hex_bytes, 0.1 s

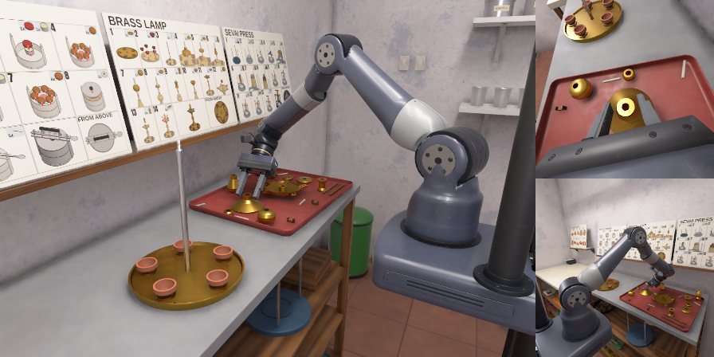R -58 378 1016, -30 72 -63, -91 -1 42, 46. Base. Camera 427, 0 31 95, 100 0 0

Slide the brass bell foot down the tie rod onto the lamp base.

800800800800800800EF3800800800
